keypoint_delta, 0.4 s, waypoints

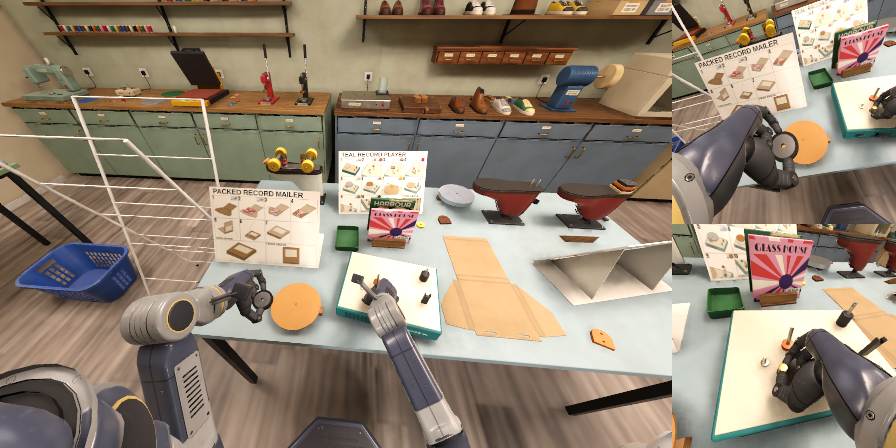R 109 669 379, -34 88 32, 67 0 74, 3, tips 19 33 106, 18 57 107, 6 45 63, -11 43 56, -22 42 51. L -172 501 265, 37 93 5, 12 0 -99, 27, tips 16 -19 107, 17 -75 108, 6 -45 62, -10 -43 56, -22 -42 51. Base. Camera 738, 0 68 73, 100 0 0

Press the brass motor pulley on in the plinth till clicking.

R499504501504501498498502492t501522487i505480487m500500500r500500500l500500500 L500501502498499515502499485t500492498i501509497m500500500r500500500l501501501 B500500500
